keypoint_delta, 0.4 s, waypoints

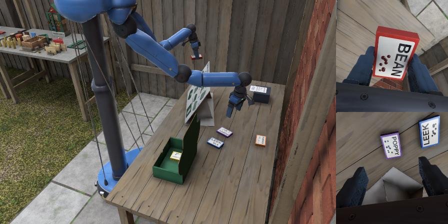R 339 869 1238, -12 98 13, -72 0 -69, 84. L 191 829 1954, 20 98 2, -10 0 99, 54. Base. Camera 1057, -2 57 82, 100 4 0

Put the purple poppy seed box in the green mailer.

R500597500 L500598500501499496500499505 B500500500
